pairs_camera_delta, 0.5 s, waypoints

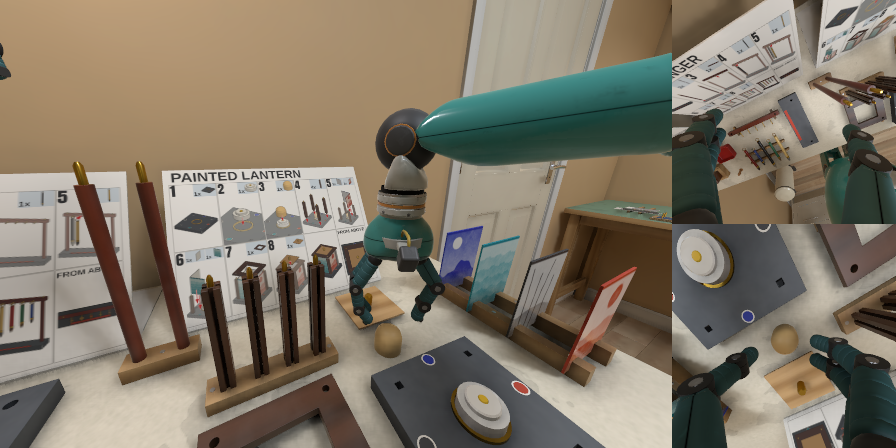R 83 128 332, 0 96 28, -100 -2 7, 56, tips 0 -37 145, 12 36 146, -12 36 146. L -394 -152 211, 0 96 28, 100 2 -6, 126, tips 0 75 145, 12 -74 147, -12 -74 147. Base. Camera 291, 0 -96 -29

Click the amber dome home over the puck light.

R: position x=+1 y=+21 z=+11 rotation rx=+0.2 ry=+0.1 rz=+0.1 grip=+1 thumb thumb_x=+0 thumb_y=+0 thumb_z=+0 index index_x=+0 index_y=+0 index_z=+0 middle middle_x=+0 middle_y=-1 middle_z=+0 | L: position x=+0 y=+0 z=+0 | base forward=+0 left=+0 turn_left=+0.0
